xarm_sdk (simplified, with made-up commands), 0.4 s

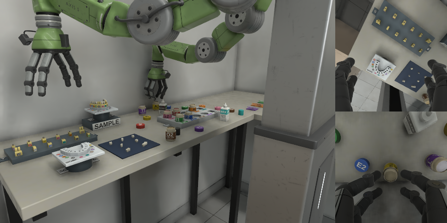R 619 -208 75, 9 0 -100, 0 100 0, 34, tips 18 -25 146, 18 25 147, -18 25 147, -18 -25 147. L 402 352 207, 0 0 -100, 52 -85 0, 126, tips 18 74 147, 18 -74 147, -18 -74 147, -18 74 147. Base. Camera -251 579 304, 68 -69 -26, -71 -71 1
right.set_servo_cartesian([619.1, -208.2, 74.9, 179.9, 5.3, 179.9])
right.set_gripper_position(228)
right.move_thumb(18.2, -25.0, 146.4)
right.move_index(18.4, 24.8, 146.8)
right.move_middle(-18.4, 24.8, 146.7)
right.move_ring(-18.4, -25.1, 147.0)
left.set_servo_cartesian([401.7, 351.7, 207.4, 180.0, 0.3, 31.5])
left.set_gripper_position(850)
left.move_thumb(18.4, 74.0, 146.6)
left.move_index(18.4, -74.1, 146.5)
left.move_middle(-18.4, -74.1, 146.5)
left.move_ring(-18.4, 74.1, 146.5)
base.move(0.0, 0.0, 0.0)

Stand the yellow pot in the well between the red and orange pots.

right.set_servo_cartesian([618.8, -208.4, 47.6, 179.9, 5.3, 179.9])
right.set_gripper_position(144)
right.move_thumb(18.2, -17.0, 146.4)
right.move_index(18.4, 15.8, 146.8)
right.move_middle(-18.4, 15.8, 146.7)
right.move_ring(-18.4, -16.1, 147.0)
left.set_servo_cartesian([402.3, 351.7, 207.2, 180.0, 0.3, 31.5])
base.move(0.1, 0.0, 0.0)
